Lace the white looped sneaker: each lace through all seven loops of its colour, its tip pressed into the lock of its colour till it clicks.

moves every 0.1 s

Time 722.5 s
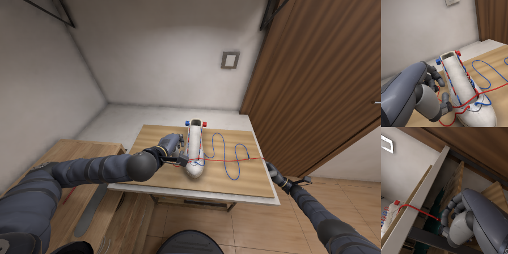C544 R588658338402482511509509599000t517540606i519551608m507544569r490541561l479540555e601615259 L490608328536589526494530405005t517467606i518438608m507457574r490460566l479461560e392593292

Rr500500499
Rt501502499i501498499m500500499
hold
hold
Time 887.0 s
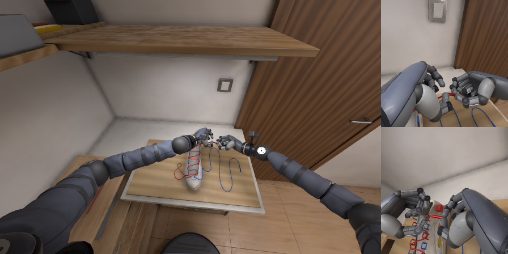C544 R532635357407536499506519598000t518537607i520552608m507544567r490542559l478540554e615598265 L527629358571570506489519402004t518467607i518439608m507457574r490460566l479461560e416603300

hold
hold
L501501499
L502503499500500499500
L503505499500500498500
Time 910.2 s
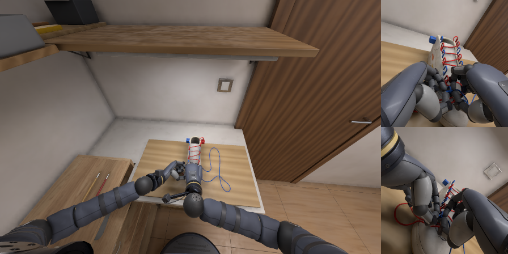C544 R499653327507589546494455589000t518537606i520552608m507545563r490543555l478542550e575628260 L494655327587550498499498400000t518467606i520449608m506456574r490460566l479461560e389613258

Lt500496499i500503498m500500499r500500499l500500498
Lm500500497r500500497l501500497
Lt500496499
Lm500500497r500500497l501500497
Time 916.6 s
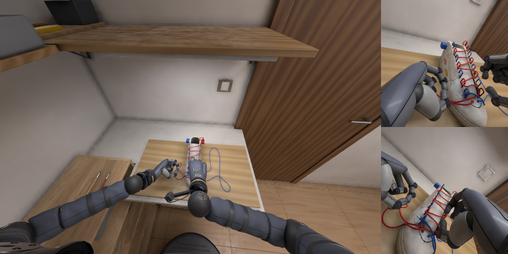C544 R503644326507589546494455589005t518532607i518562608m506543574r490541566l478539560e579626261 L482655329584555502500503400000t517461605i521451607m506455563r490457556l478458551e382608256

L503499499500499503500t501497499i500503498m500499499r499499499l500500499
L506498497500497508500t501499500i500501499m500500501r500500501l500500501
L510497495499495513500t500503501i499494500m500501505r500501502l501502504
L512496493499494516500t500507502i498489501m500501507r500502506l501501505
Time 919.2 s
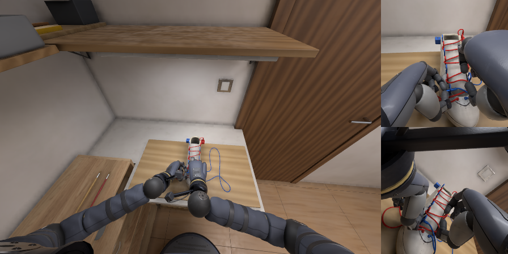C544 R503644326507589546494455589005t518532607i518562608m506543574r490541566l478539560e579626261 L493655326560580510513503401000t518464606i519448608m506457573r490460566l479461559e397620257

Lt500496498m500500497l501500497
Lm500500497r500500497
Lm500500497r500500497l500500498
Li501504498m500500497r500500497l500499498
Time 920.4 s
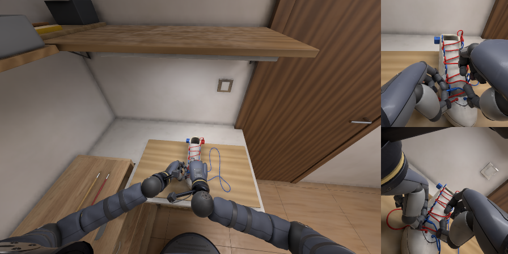C544 R501646326497589545495455589005t518532607i518562608m506543574r490541566l478539560e581626259 L493655326566575508511501401000t517463606i519448609m507456566r490459560l479460554e395618257

R498509501499496513500 L499500501499504490500
R498509501499496512500 L499500501498503491500
R497508501499496511500 L500499501498503491500
R497508502499497510500 L500500501499503493500
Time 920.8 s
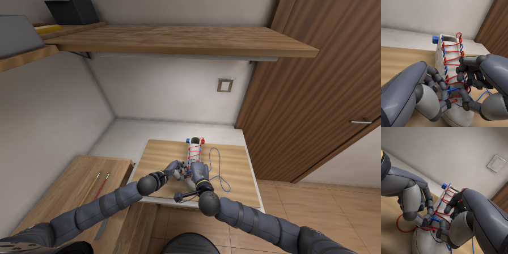C544 R500650327479588543498456590005t518532607i518562608m506543574r490541566l478539560e586625256 L493655327575566502506497400000t517463606i519448609m507456566r490459560l479460554e391616257

R498508502500498506500e505498499 L500500500499502496500
R497507502
R497506502500500501500 L500500500500500499500
R497506502
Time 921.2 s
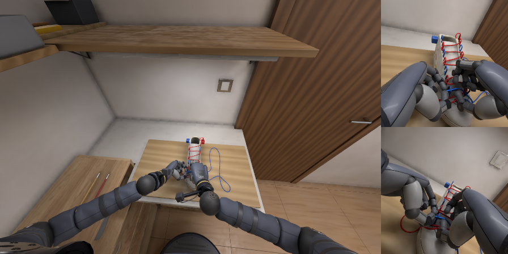C544 R498653327475587543499456590005t518532607i518562608m506543574r490541566l478539560e587625256 L493655327577564501504497400000t517463606i519448609m507456566r490459560l479460554e391615257

R498505501
R499503501
hold
R500502501t499500500
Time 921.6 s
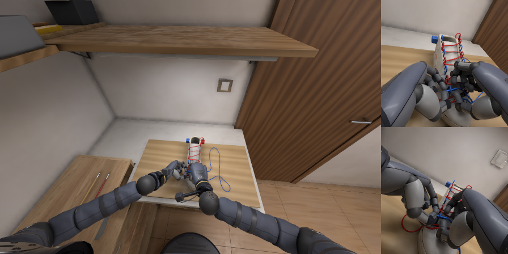C544 R498654328475587542499456590005t518533606i518562608m506543574r490541566l478539560e586625256 L493655327577564501504497400000t517463606i519448609m507456566r490459560l479460554e391615257

hold
hold
R500502502t500503500i501496500
Rt500504500i500495500
R500502502
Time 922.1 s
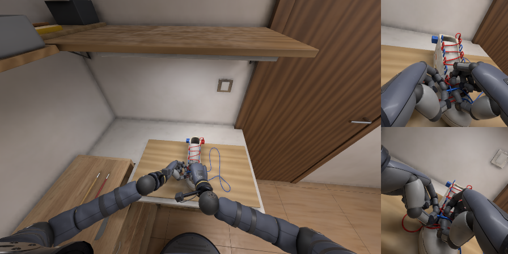C544 R498654328475587542499456590002t517534606i518559608m506543574r490541566l478539560e586625256 L493655327577564501504497400000t517463606i519448609m507456566r490459560l479460554e391615257

Ri500495500
Ri501495500
Rt501497500i501495500
Ri501495499
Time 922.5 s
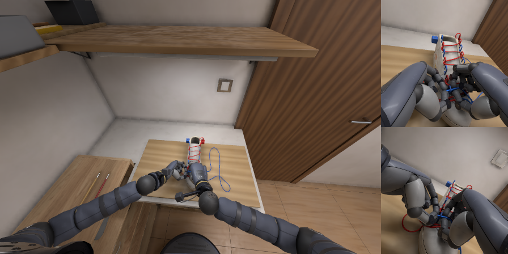C544 R498654328475587542499456590000t517535606i519554608m506543574r490541566l478539560e586625256 L493655327577564501504497400000t517463606i519448609m507456566r490459560l479460554e390615257

Rt501500500i500499499
Rt500504499i500498498m500500498r500500498l500500498 Lt501497499r500499499
Rm500500497r500500497
Rl501500497
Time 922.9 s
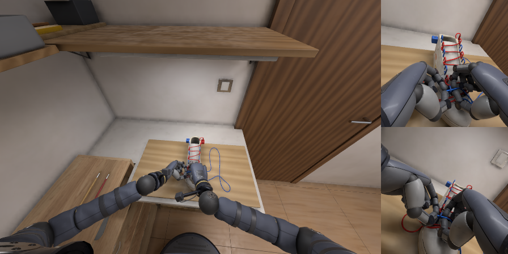C544 R498654328475587542499456590000t517535606i519553608m506544573r490541564l478539558e586625256 L493654327577564501504497400000t517463607i519448609m507456566r490458559l479460554e390615257

Ri501497499m500500497r500500497
Rm500500497r500500497l501501498 Li500503498
Rm500500497l500500498 Lt500499499i500501499
Rt501503499m500500497r500501498l500500498 Lt500501500i500499500
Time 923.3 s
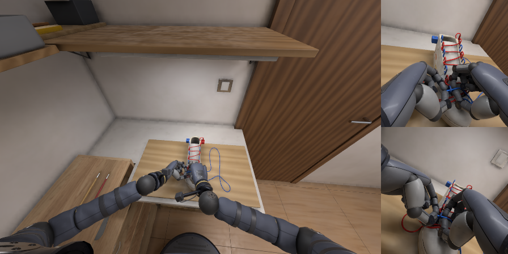C544 R498654328475587542499456590000t517535605i520553608m506544569r490541561l479540556e586625256 L493655327577564501504497400000t518464607i519448608m507456566r490458559l479460554e390615257

Rr500501498l500500498 Lt500502500i500497500
Lt500504500i500496500
Lt500506501i499491500m500500503r500500502l500500502
Lt500503500m500500505r500500503l500502503
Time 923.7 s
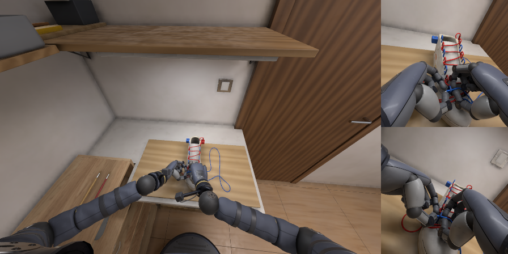C544 R498654328475587542499456590000t517536605i520553608m506544567r490541559l479540554e586625256 L493654327577564501504497400002t518467607i519444608m507456566r490458559l479460554e390615257

Lm500500506r499499503l501502503
Lt500499499m500500505r500500502l501501503
Lr500500502
Lr500500502
L500501500m499500501r500500502l500500501
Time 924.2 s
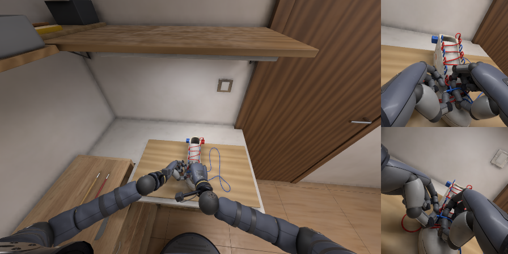C544 R498654328475587542499456590000t517536605i520553608m506544567r490541559l479540554e586625256 L493654327577564501504497400005t518468606i518438608m507457573r490458563l479461558e390615257

L500502500r500501501l500500501
L500502500r500501501l500500501
hold
Lr500501501
L500500500
Lt500496500i500505499r500501501
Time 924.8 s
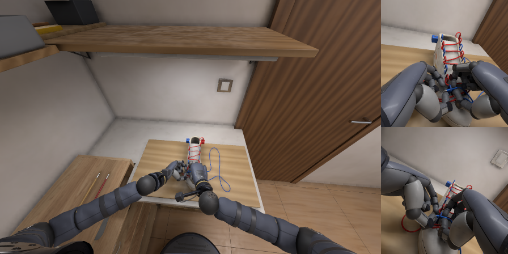C544 R498654328475587542499456590000t517536605i520553608m506544567r490541559l479540554e586625256 L493655327577564501504497400005t518468606i518438608m506457574r490459565l479461559e391615257

hold
Lt500496500i500506499
L500501500i501505500
Li501505500
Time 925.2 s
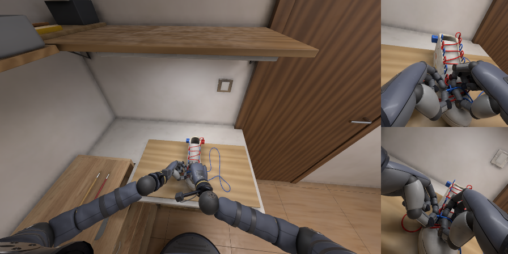C544 R498654328475587542499456590000t517536605i520553608m506544567r490541559l479540554e586625256 L493655326577564501504497400000t518464606i519444608m506457574r490460566l479461559e391615257

Lt500499500i501505500
Lt500498500
Lt500497500
Lt500501500i500501499
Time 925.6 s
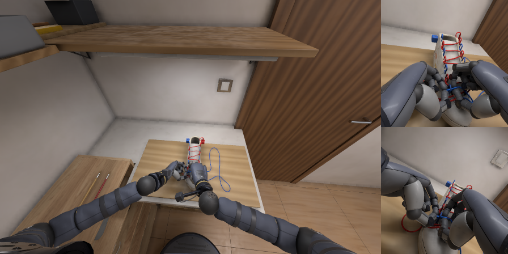C544 R498654328475587542499456590000t517536605i520553608m506544567r490541559l479540554e586625256 L493655326577564501504497400000t517463607i519447609m506457574r490460566l479461559e391615257

Lt500498499i500503498m500500499r500500499l500499499
Lt500498498m501500497r500500497l500500498
Lt500497498i500504498l501500497
Li501504498m500500497r500500497l501500497
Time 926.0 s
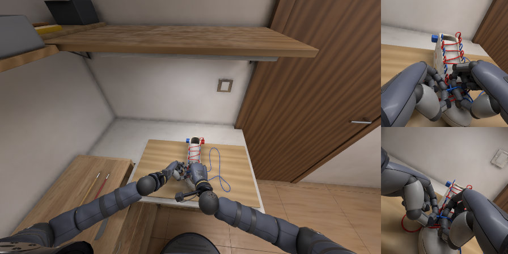C544 R498654328475587542499456590000t517536605i520553608m506544567r490541559l479540554e586625256 L493655326577564501504497400000t517463606i519447608m507457571r490460564l479461557e391615257

Lm500500497r500500497
Lm500500497l500499498
Lm500500497r500499498
hold
hold
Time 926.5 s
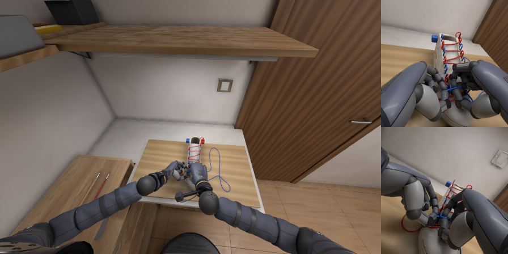C544 R498654328475587542499456590000t517536605i520553608m506544567r490541559l479540554e586625256 L493655326577564501504497400000t517463606i519447608m506457567r490459560l479460554e391615257

Lt501495498i501505497m500499498r500499498l500499499
Li501506497l500499498
Li501506496m500499497r500499497
Ll500499498
Lm500499498r499499498
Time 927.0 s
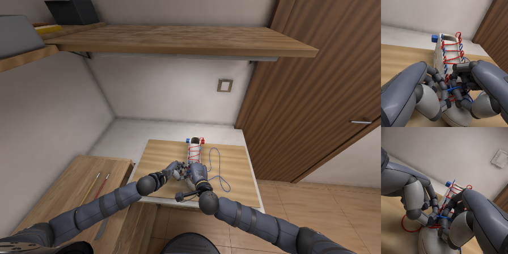C544 R498654328475587542499456590000t517536605i520553608m506544567r490541559l479540554e586625256 L493655326577564501504497400000t518462606i519447608m506455564r490458558l478459552e391615257

hold
hold
Rt501503500i500498499
Rt501500500i500502499m500500503r500500502l500500502
Rt501498501i499507500m500500506r500497504l501498503
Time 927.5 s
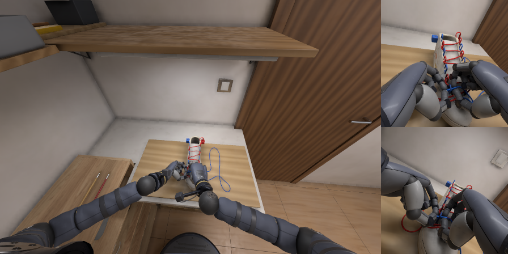C544 R498654328475587542499456590000t517535606i520554608m506543569r490541560l478540555e586625256 L493655326577564501504497400000t518463606i519447608m506455563r490457557l478458551e391615257

Rt501497501i499508500m500500506r500499507l500499505
Ri499507500m500500505
Rt500497501i499503500m500500502
Rt500497501
Rl501500501
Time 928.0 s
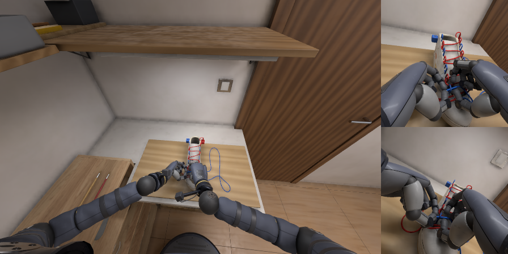C544 R498654328475587543499456590004t517534605i518561608m506543574r490540566l478539559e586625256 L493655326577564501504497400000t518463606i519447608m506455563r490457557l478458551e391615257

Rt501497502
R500500499
R500497498t501497502 L499500500
R500494498 L496501501
R501490497 L492501501e494494501
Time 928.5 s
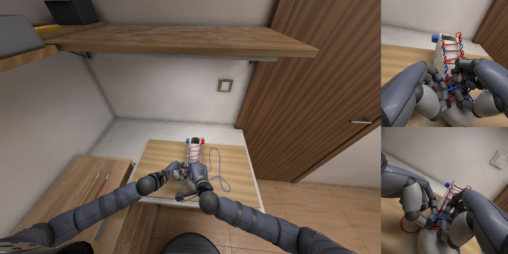C544 R498653328475587542499456590005t518532607i518561608m506543574r490540566l479539560e586625256 L493655326577564501504497400000t518463606i519447608m506455563r490457557l478458551e390615256

R503488497t500498501 L488502501e491492501
R505487498t500501500 L485501501500500501500e489490500
R509488499t500502499 L481500503499499502500e487487502
R512488499 L476495507499500506500
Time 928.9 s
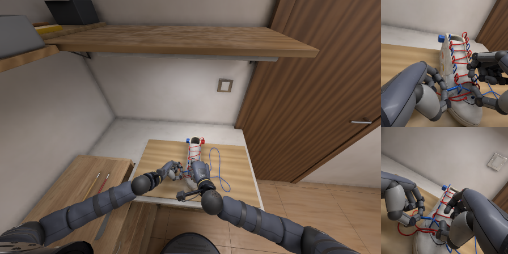C544 R500648327475587543499456590006t518531607i518561608m506543574r490540566l479539560e589624256 L487656327576565501505496400000t518463606i519447608m506455563r490457557l478458551e386611257

R514489498 L471491510499500511500
R514489499 L466487513498500515500
R514490499t499500500 L464485514498500517500
R512492499500500501500e513492501 L463484515498501518500
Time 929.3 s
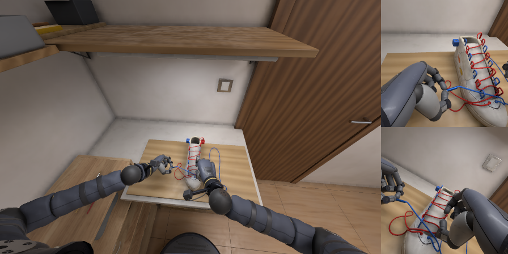C544 R506643326475587543499456590005t518532606i518561608m506543574r490540566l479539560e595621255 L472652332562579500506495400000t518463606i519448608m506455563r490457557l478458551e378599263

R509495499499500502500 L463484515498501519500
R506498500498500503500 L463484516498501519500
R504500501498500504500 L463485516497500519500
R503501501497500505500 L463484516497500519500
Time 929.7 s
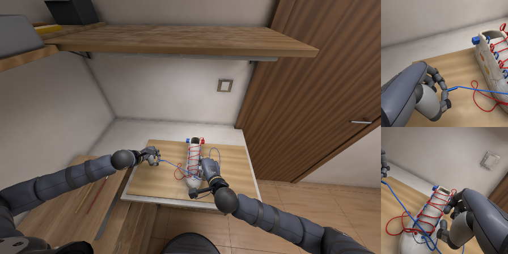C544 R509642326471587541500458591005t517532607i518561608m506543574r490540566l479539560e598619255 L455645339538592497507494400000t518463606i519448608m506455563r490457557l478458551e373588269

R503502501497500505500 L463484516498500519500
R503502500497500505500 L463485516498500517500
R503502500498501504500 L460486517499500513500
R503501500498501504500 L457487518499501509500
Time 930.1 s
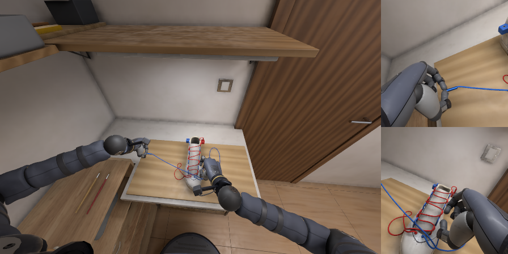C544 R510642326465586537504462592005t517532607i518561608m506543574r490540566l479539560e600618254 L438639346515599494508493401000t518463606i519448608m506455563r490457557l478458551e371581271

R503502500497500505500 L453487518
R502502501497500505500 L452487518500500502500
R502502501497500505500 L451487518
R503502501498500504500 L452488518
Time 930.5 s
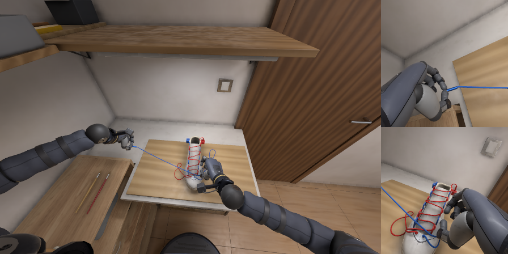C544 R511643327459585534507466594005t517532607i518561608m506543574r490540566l479539560e602617253 L417634353510599493508492401000t518463607i519448608m506455563r490457557l478458551e367573267

R504502501498500504500 L451487518
R503502500497500505500 L451487518
R502501500497500505500 L451487519e498490500
R503501501497500505500 L452488518e499492502
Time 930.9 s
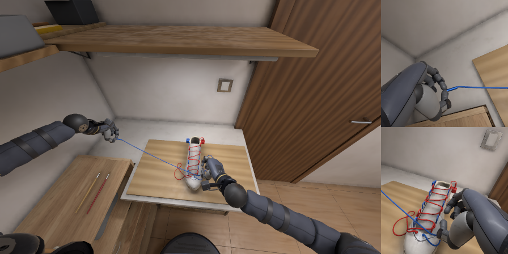C544 R512644327454583531509470595005t517532607i518561608m506543574r490540566l479539560e604616252 L396629361511599493508492401000t518463607i519448608m506455563r490457557l478458551e365568265

R503502501498500505500 L453488518
R503502501498500504500 L462491514
R503502501497500504500 L476494509
R503502501497500505500 L498499501
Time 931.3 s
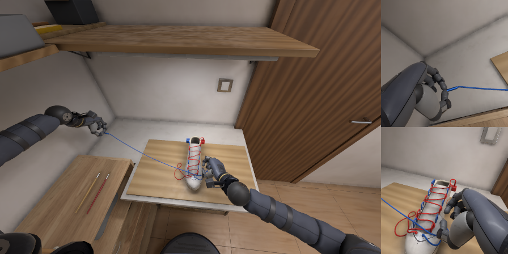C544 R513645327448581527511474596005t517532607i518561608m506543574r490540566l479539560e606614251 L380625367511599493508492401000t518463607i519448608m506455563r490457557l478458551e366567267

R504502500498501505500 L520504492
R504502500498501505500 L537509485
R503502500497500504500 L546511482
R502502500497500505500 L549512482
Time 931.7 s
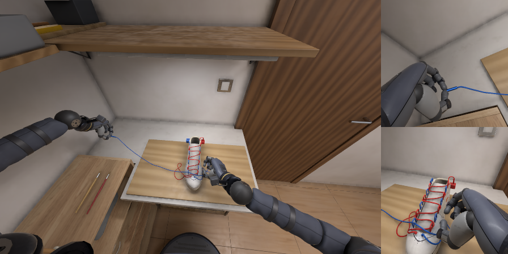C544 R514645327443578525513479597005t517532607i518561608m506543574r490540566l479539560e608613250 L393628362510599494508493401000t518463607i519448608m506455563r490457557l478458551e365567265

R503502501497500505500 L549513482
R503502501497500504500 L549513482
R503502501498500504500 L550513481
R503502501498500505500 L550512481
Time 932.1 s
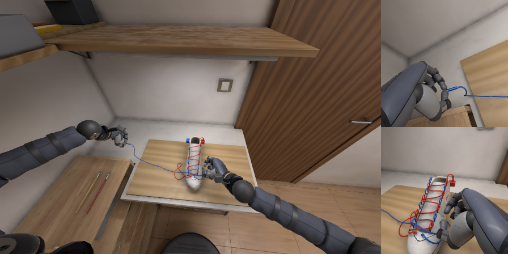C544 R515646327438575522514484598005t517532607i518561608m506543574r490540566l479539560e609612249 L414633354510599494508493401000t518463607i519448608m506455563r490457557l478458551e366571267

R503502500497500505500 L549512482
R503502500497500505500 L548512482501501499500e510517512
R503502501498500505500 L548512482503502499500
R503502501498500504500e504495501 L547509481506504499500
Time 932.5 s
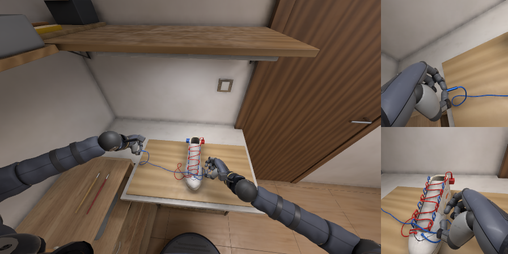C544 R516647327432571519515488598005t517532607i518561608m506543574r490540566l479539560e611611248 L435638347511599496507495400000t518463607i519448608m506455563r490457557l478458551e370579271

R503502501497500504500 L546508481510506498500
R502502500497500505500 L545507481514507497500
R502502500497501505500 L544507481516508496500
R503502500497501504500 L544506481516509496500
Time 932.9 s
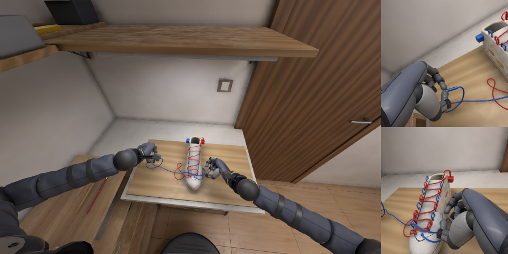C544 R516648328428567516517494598005t517532607i518561608m506543574r490540566l479539560e612610248 L455641339515598513497513401000t518463607i519448608m506455563r490457557l478458551e375589271

R503502500498500504500 L544507481516509497500t501494497i501506497r500499499l500500499
R503502501498500505500 L543507482515508497500e518530494
R503502501497500505500 L542506484513507497500e520529496
R503502501497500504500 L540505488510506498500e523528499
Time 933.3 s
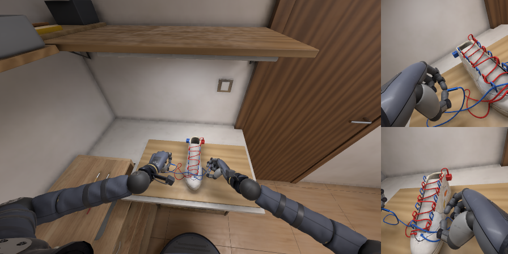C544 R518649328423563514517499599005t517532607i518561608m506543574r490540566l479539560e613609248 L474644333522592531487534407000t518463607i520448609m506455563r490457556l478458551e383602269

R502502501498500504500 L537506492506503499500e526527502
R502502500498500504500 L534505495e528524505
L531504496501500500500e528521507
L530502497e527518507
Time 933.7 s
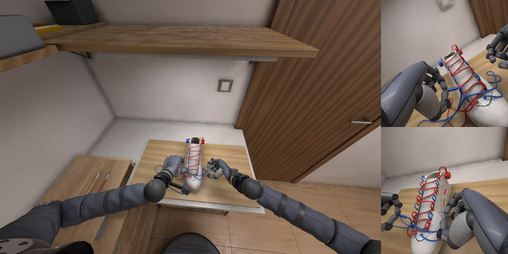C544 R518649328420559512517502599005t517532607i518561608m506543574r490540566l479539560e614608247 L489646330524590536485540410000t518463607i520448609m506455563r490457556l478458551e394613271

R500500500 L528501499e526515507
L528501500e526513507
L527501499e526512507
L527500499
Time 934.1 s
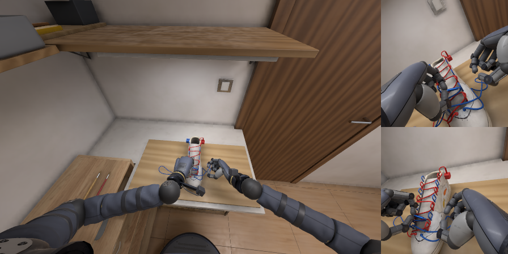C544 R518649328420559512517502599005t517532607i518561608m506543574r490540566l479539560e614608247 L501647330523590536484540410000t518463607i520448609m506455563r490457556l478458551e406619274

L525500500
L521500500
L515500499
L508500499
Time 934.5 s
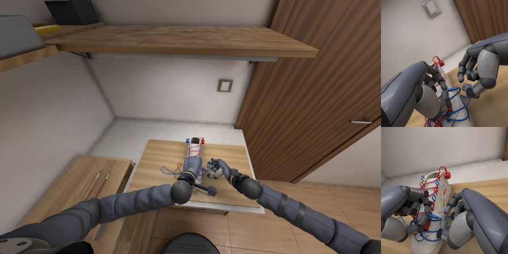C544 R518649328420559512517502599005t517532607i518561608m506543574r490540566l479539560e614608247 L509647330523590536484540410000t518463607i520448609m506455563r490457556l478458551e415622275

L503500500
hold
L500500500
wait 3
R498500500499501500500 Lt501495497i500505496
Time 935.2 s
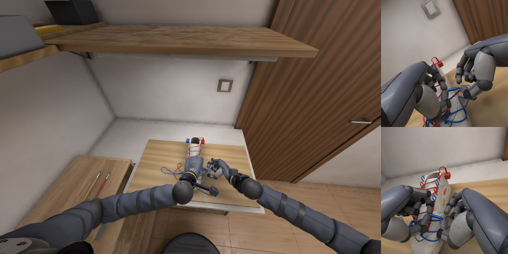C544 R518649328420559512517502598005t517532607i518561608m506543574r490540566l479539560e614608247 L511647330524590536484540410000t518463607i520448609m506455563r490457556l478458551e416623275

R496500501499502500500 Li500505497
R493501501499504500500 Li500504497l501500501
R492501501498505499500 Lt501496498r500501501
R493501500498504499500 Lm500501501
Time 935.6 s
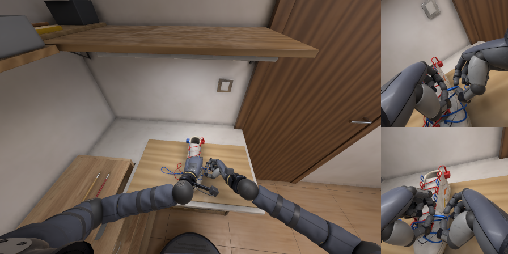C544 R516650329422560515523505597005t517532607i518561608m506543574r490540566l479539560e611611247 L511647330524590536484540410000t518463606i519448609m506455563r490457556l478458551e416623275

R495500500499503499500 Lr500501501l500501501
Lt500497498m500501502r500500501
hold
Li501504498r500500501l501500501
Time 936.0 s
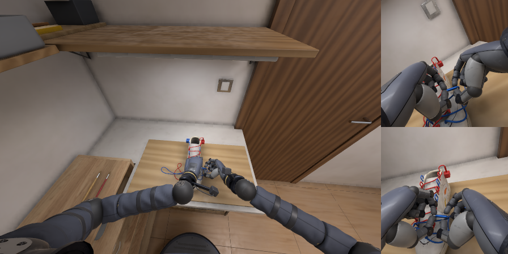C544 R515650329422561517525505597005t517532607i518561608m506543574r490540566l479539560e609613247 L510647330524590536484540410000t518463606i519448608m507456565r490458558l478459552e416623275

hold
Rt500504500i500496500 Lm500500501
Rt500505500i500495500
hold
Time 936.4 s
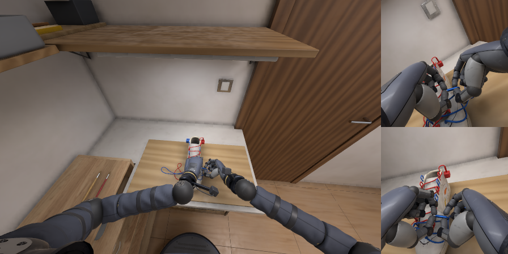C544 R515650329422561517525505597000t517536607i518558608m506543574r490540566l479539560e609613247 L510647330524590536484540410000t518463606i519448609m507456566r490458558l479459553e416623275

Ri500495500
Ri500495500
Rt500496500
Rt500499499i500499499r500500499l500500499
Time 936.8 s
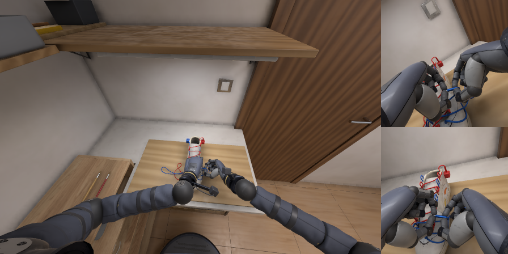C544 R515650329422561517525505597000t517535607i519554609m506543574r490540566l479539560e609613247 L510647330524590536484540410000t518463606i519448609m507456566r490458558l479459553e416623275

Rt501502498i501498498m500500497r500500497l500500498
Rt501503498l500500497
Rt501503499i501497499m500500497r500500497
Rt500502499i500497499m500500497r500500497l501500497
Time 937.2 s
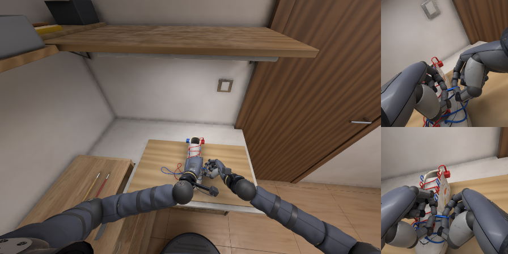C544 R515650329422561517525505597000t518536606i519554608m506543571r490540563l479539557e609613247 L510647330524590536484540410000t518463606i519448609m507456566r490458558l479459553e416623275

Rm500500497r500500497
Rt500503499m500500497r500500497l500501498
Rm500500497r500501498 Lt500498499i500503498
Rm500501498l500501499 Lt500499500i500501500
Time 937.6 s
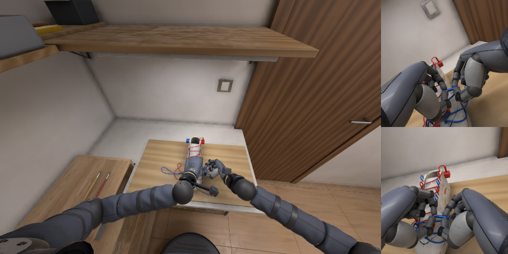C544 R515650329422561517525505597000t518536606i519553608m507544567r490541560l479540554e609613247 L510647330524590536484540410000t517463606i519448609m507456566r490458558l479459553e416623275

Rr500501499l500501499 Lt500501500i500499500
Lt500502500i500498500
Lt500504500i500496500
Lt500507501i499491500m500500502r500500502l500500502
